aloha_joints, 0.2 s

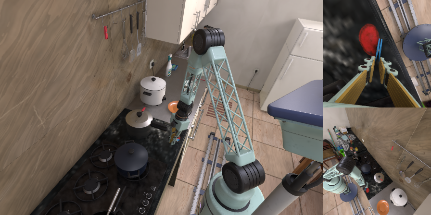R joints 45 43 133 63 11 -162, 457 -343 35, 10 13 -99, -81 58 -1, 14. Torso joints 287. Base. Camera 260 617 1160, 24 -73 -64, -93 -37 8
[0.779, 0.743, 2.329, 1.101, 0.186, -2.824, 0.08, 0.287, 0.000, 0.000, 0.000]

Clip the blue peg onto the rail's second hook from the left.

[0.782, 0.671, 2.354, 1.019, 0.173, -2.801, 0.08, 0.287, 0.000, 0.000, 0.000]
